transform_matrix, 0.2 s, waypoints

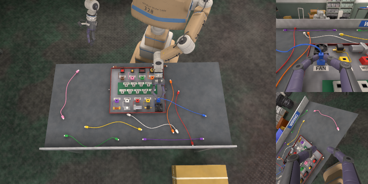R 466 -353 288, 59 2 -81, -53 -74 -41, 27, tips 0 -23 146, 0 21 147. L 608 184 54, 84 30 -45, 35 -94 4, 8, tips 0 10 146, 0 -14 147. Base. Camera 1083 202 1437, -32 -12 -94, -33 94 0
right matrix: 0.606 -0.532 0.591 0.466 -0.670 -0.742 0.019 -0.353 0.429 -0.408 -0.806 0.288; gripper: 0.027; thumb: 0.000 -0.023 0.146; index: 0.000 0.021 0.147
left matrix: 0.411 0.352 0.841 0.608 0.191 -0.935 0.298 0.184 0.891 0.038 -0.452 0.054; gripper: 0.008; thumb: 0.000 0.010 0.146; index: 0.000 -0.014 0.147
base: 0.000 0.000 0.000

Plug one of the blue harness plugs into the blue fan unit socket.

right matrix: 0.606 -0.532 0.591 0.466 -0.669 -0.743 0.018 -0.353 0.430 -0.406 -0.806 0.288; index: 0.000 0.021 0.146
left matrix: 0.413 0.351 0.841 0.609 0.191 -0.936 0.296 0.184 0.891 0.038 -0.453 0.049; gripper: 0.000; thumb: 0.000 -0.001 0.141; index: 0.000 0.005 0.138
